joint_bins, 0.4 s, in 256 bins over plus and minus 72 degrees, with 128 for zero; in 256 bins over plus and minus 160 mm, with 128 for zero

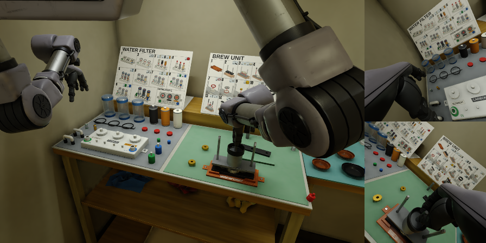R joints -44 27 116 1 -35 32, 256 -378 144, 3 3 -100, 99 -12 3, 0, tips 15 38 124, 21 56 126, 5 52 124, -12 43 56, -28 40 51. L joints -5 -12 117 -9 -74 -5, 436 224 236, 0 0 -100, -100 0 0, 96, tips 15 12 123, 26 -105 124, 5 -106 125, -16 -106 122, -40 -102 103. Torso joints 720. Base. Camera -415 -207 569, 88 2 -47, 3 -100 1

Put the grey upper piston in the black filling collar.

128 128 128 128 128 128 22 127 120 129 128 135 129 128 133 128 128 128 128 128 128 128 128 128 128 128 128 128 255 128 128 128 128 128 128 128 128 128 128 128 128 128 128 128 128 128 128 128
